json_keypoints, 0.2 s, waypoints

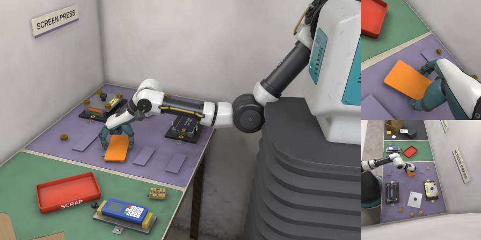R 596 -174 14, 0 0 -100, 100 9 0, 64, tips 15 7 124, 23 87 125, 7 86 125, -10 40 66, -21 39 60. Base. Camera 300 776 687, 8 -86 -50, -99 -12 4
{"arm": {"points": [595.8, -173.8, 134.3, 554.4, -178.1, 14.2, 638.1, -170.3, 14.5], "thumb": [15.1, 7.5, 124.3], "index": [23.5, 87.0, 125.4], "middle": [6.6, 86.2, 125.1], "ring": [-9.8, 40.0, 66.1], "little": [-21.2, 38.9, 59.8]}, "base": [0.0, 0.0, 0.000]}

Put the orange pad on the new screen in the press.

{"arm": {"points": [595.4, -173.7, 134.0, 562.5, -177.2, 13.9, 629.1, -170.9, 14.1], "thumb": [16.0, 22.8, 123.4], "index": [23.5, 80.1, 125.4], "middle": [6.6, 81.2, 124.6], "ring": [-9.8, 40.0, 63.0], "little": [-20.7, 38.9, 57.3]}}
